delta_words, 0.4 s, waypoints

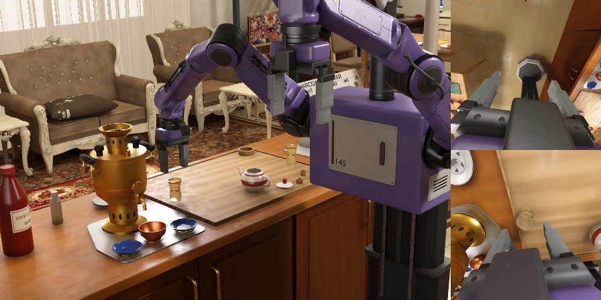R -179 629 1895, 0 100 0, 73 0 68, 66. L 120 275 1103, 0 100 0, -69 0 73, 94. Base. Camera 1684, -1 29 96, 100 3 0

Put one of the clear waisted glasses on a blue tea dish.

R left 2 down 10 away 1 cw 1 close 6 L right 0 B500500500
